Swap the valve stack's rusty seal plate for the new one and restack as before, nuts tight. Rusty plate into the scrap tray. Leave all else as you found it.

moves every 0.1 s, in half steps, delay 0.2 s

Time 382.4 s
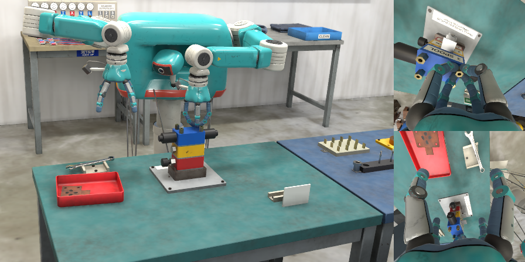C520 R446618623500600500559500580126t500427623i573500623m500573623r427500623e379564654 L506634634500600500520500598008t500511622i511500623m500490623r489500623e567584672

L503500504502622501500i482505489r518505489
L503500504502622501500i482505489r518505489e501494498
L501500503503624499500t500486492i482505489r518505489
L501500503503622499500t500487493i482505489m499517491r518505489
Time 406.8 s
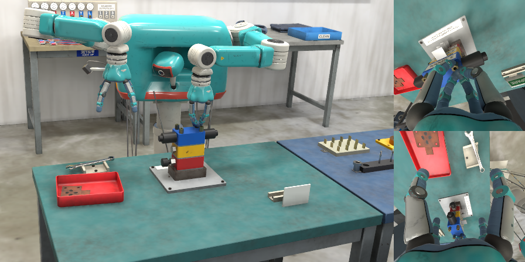C520 R446618623500600500559500580126t500427623i573500623m500573623r427500623e379565654 L508633632499600499573501568000t500504622i518500628m500495622r502500620e568583672

hold
hold
hold
hold
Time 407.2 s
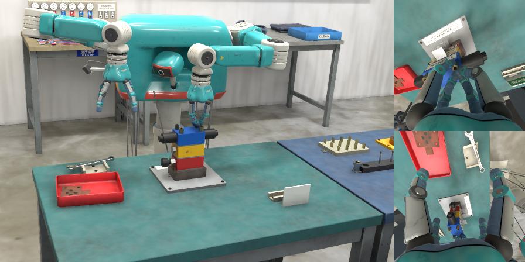C520 R446618623500600500559500580126t500427623i573500623m500573623r427500623e379565654 L508633632499600499573501568000t500504622i519500628m500495622r502500620e568583672

hold
hold
hold
hold
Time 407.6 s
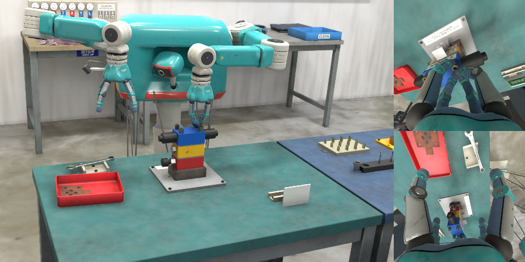C520 R446618623500600500559500580126t500427623i573500623m500573623r427500623e379565654 L508633632499600499573501568000t500504622i519500628m500495622r502500620e568583672

hold
hold
Li443500440
hold
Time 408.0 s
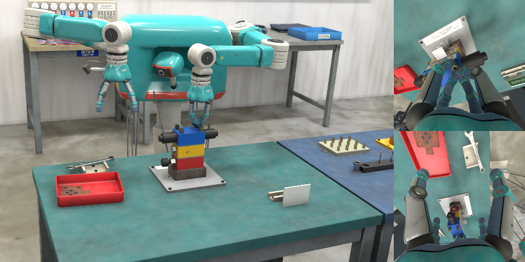C520 R446618623500600500559500580126t500427623i573500623m500573623r427500623e379565654 L508633632499600499573501568000t500504622i520500628m500495622r502500620e568583672

hold
hold
hold
hold
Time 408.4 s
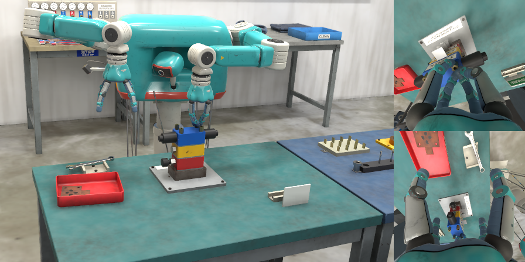C520 R446618623500600500559500580126t500427623i573500623m500573623r427500623e379565654 L508633632499600499573501568000t500504622i520500628m500495622r502500620e568583672

hold
hold
hold
hold
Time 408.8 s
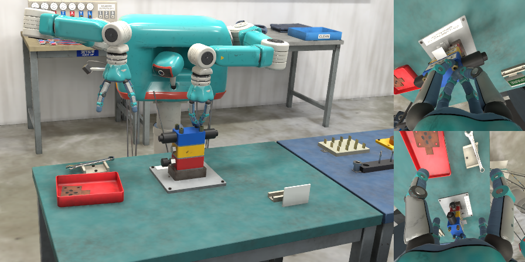C520 R446618623500600500559500580126t500427623i573500623m500573623r427500623e379565654 L508633632499600499573501568000t500504622i520500628m500495622r502500620e568583672

hold
hold
hold
hold
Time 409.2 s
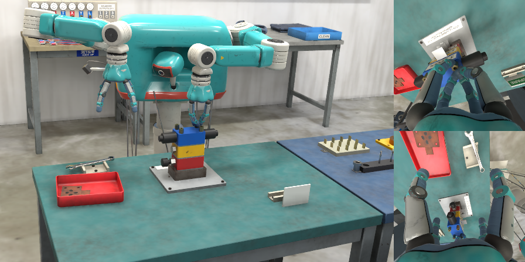C520 R446618623500600500559500580126t500427623i573500623m500573623r427500623e379565654 L508633632499600499573501568000t500504622i520500628m500495622r502500620e568583672

hold
hold
hold
hold
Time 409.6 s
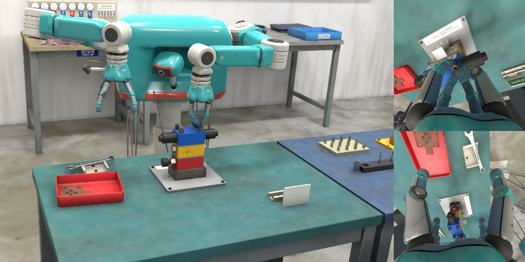C520 R446618623500600500559500580126t500427623i573500623m500573623r427500623e379565654 L508633632499600499573501568000t500504622i520500628m500495622r502500620e568583672

hold
hold
hold
hold
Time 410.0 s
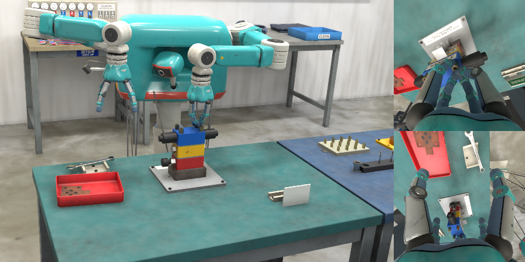C520 R446618623500600500559500580126t500427623i573500623m500573623r427500623e379565654 L508633632499600499573501568000t500504622i520500628m500495622r502500620e568583672

hold
hold
hold
hold
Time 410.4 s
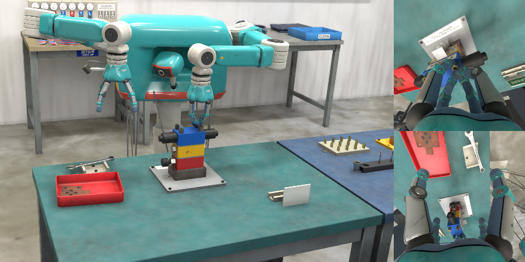C520 R446618623500600500559500580126t500427623i573500623m500573623r427500623e379565654 L508633632499600499573501568000t500504622i520500628m500495622r502500620e568583672

hold
hold
hold
hold
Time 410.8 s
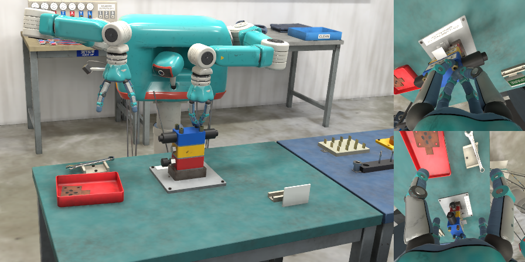C520 R446618623500600500559500580126t500427623i573500623m500573623r427500623e379565654 L508633632499600499573501568000t500504622i520500628m500495622r502500620e568583672

hold
hold
hold
hold
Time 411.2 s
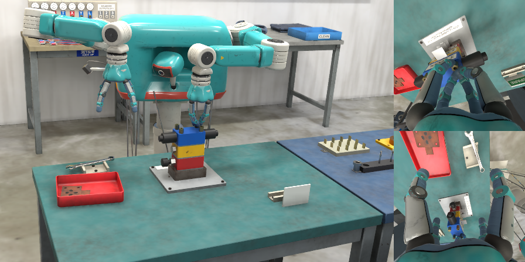C520 R446618623500600500559500580126t500427623i573500623m500573623r427500623e379565654 L508633632499600499573501568000t500504622i520500628m500495622r502500620e568583672

hold
hold
hold
hold
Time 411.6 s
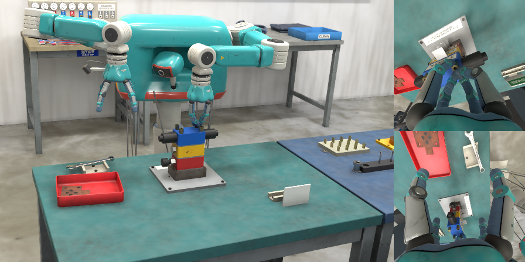C520 R446618623500600500559500580126t500427623i573500623m500573623r427500623e379565654 L508633632499600499573501568000t500504622i520500628m500495622r502500620e568583672

hold
hold
hold
hold
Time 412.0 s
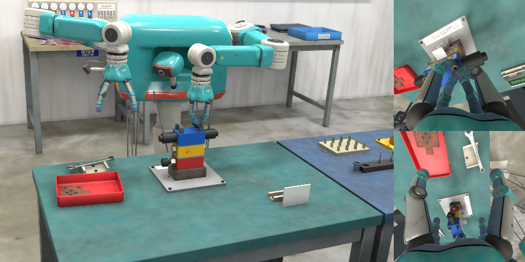C520 R446618623500600500559500580126t500427623i573500623m500573623r427500623e379565654 L508633632499600499573501568000t500504622i520500628m500495622r502500620e568583672

hold
hold
hold
hold
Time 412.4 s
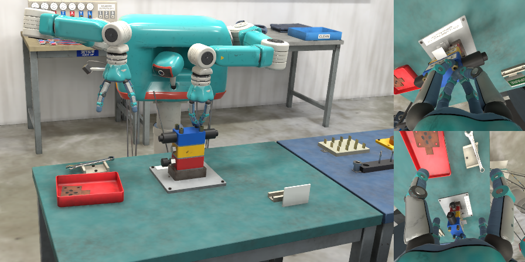C520 R446618623500600500559500580126t500427623i573500623m500573623r427500623e379565654 L508633632499600499573501568000t500504622i520500628m500495622r502500620e568583672

hold
hold
hold
hold
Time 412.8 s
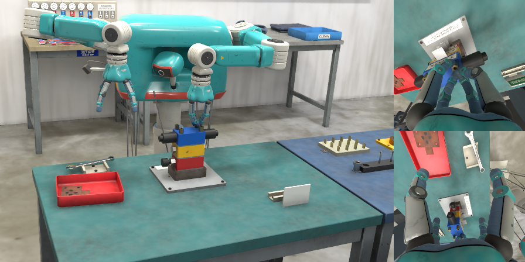C520 R446618623500600500559500580126t500427623i573500623m500573623r427500623e379565654 L508633632499600499573501568000t500504622i520500628m500495622r502500620e568583672

hold
hold
hold
hold
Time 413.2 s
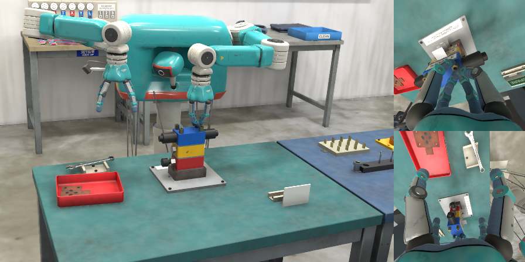C520 R446618623500600500559500580126t500427623i573500623m500573623r427500623e379565654 L508633632499600499573501568000t500504622i520500628m500495622r502500620e568583672

hold
hold
hold
hold
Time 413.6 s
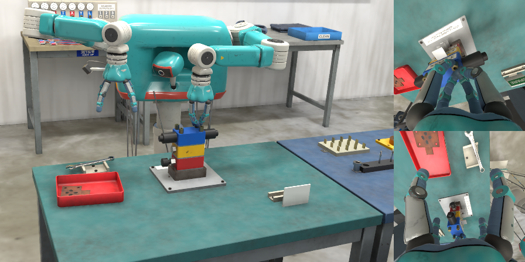C520 R446618623500600500559500580126t500427623i573500623m500573623r427500623e379565654 L508633632499600499573501568000t500504622i520500628m500495622r502500620e568583672

hold
hold
hold
hold
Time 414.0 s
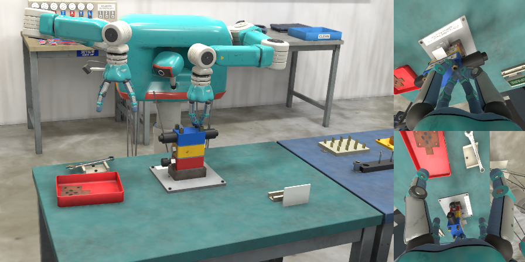C520 R446618623500600500559500580126t500427623i573500623m500573623r427500623e379565654 L508633632499600499573501568000t500504622i520500628m500495622r502500620e568583672

hold
hold
hold
hold
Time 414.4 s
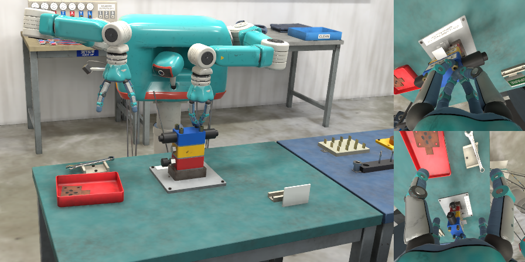C520 R446618623500600500559500580126t500427623i573500623m500573623r427500623e379565654 L508633632499600499573501568000t500504622i520500628m500495622r502500620e568583672

hold
hold
hold
L494504508i444500444
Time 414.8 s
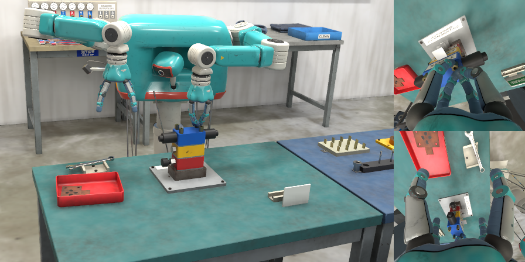C520 R446618623500600500559500580126t500427623i573500623m500573623r427500623e379565654 L508633632499600499573501568000t500504622i520500628m500495622r502500620e568583672

L493504510501500498500t500475478i448500453m500535465r527500469
L492506512t500493492i468500479m500515487r507500490
L491508514t500510500i492500493m500492499r485500502
L490508515t500512501i498500495m500488501r480500504
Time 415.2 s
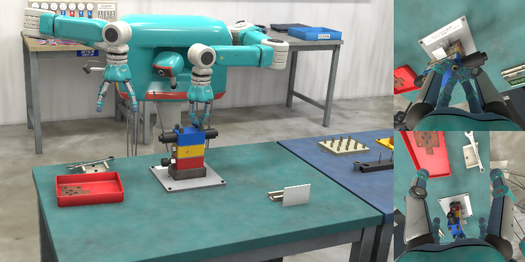C520 R446618623500600500559500580126t500427623i573500623m500573623r427500623e379565654 L508633632500600499573501568000t500505622i520500628m500495622r502500620e568583672

Lt500502502i485500494m500500501r496500503
Lt500492498i480500493m500512496r511500497
L499498502t500484494i475500489m500522490r522500490
Lt500485492i475500486m500524486r523500487
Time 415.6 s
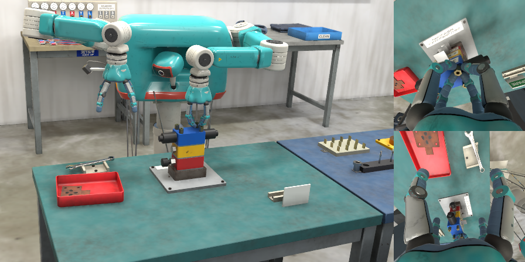C520 R446618623500600500559500580126t500427623i573500623m500573623r427500623e379565654 L506634634500600500573500568013t500513623i513500623m500487623r489500623e567584672

Li474500484
Lt500490494m500520488r517500489
hold
Lr518500488
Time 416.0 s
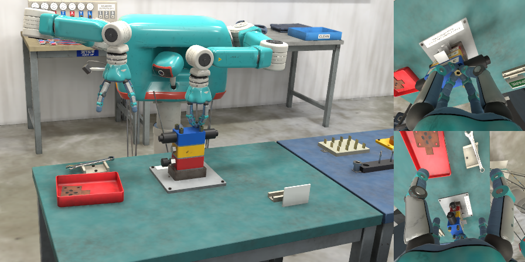C520 R446618623500600500559500580126t500427623i573500623m500573623r427500623e379565654 L506634633500600500573500568003t500507622i510500624m500491623r495500622e567584672

hold
hold
hold
hold
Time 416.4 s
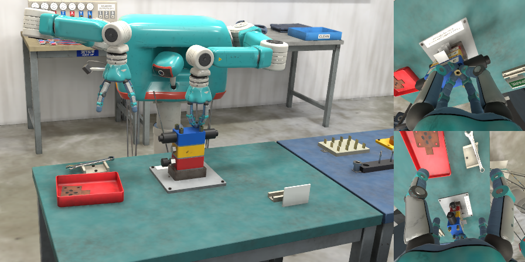C520 R446618623500600500559500580126t500427623i573500623m500573623r427500623e379565654 L506634633500600500573501568003t500507622i511500624m500491623r495500622e567584672

hold
Lm501519487
Li474500483m501519487r517500489
Lt500491494i476500484m502519487
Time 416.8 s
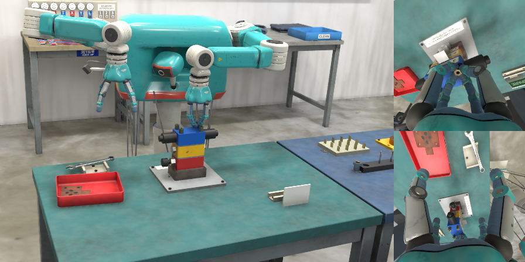C520 R446618623500600500559500580126t500427623i573500623m500573623r427500623e379565654 L506634633500600499573501568002t500507622i511500624m500491623r495500622e568584672

Lm502519487
Li475500483m502519487
Lt501491495m502519488
Lt501491495m502519488
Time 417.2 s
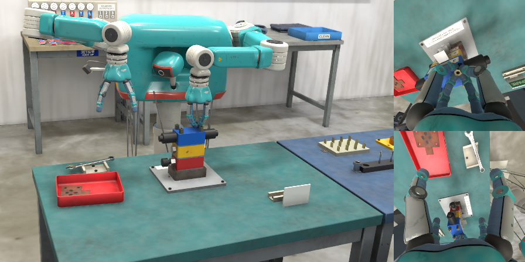C520 R446618623500600500559500580126t500427623i573500623m500573623r427500623e379565654 L506634633500600499573501568002t500507621i511500624m500491623r495500622e567584672

Lt501491495m502519488
Lt501490494m503519487
Lt501490494m503519487
Lt501490494i473500483m503519488
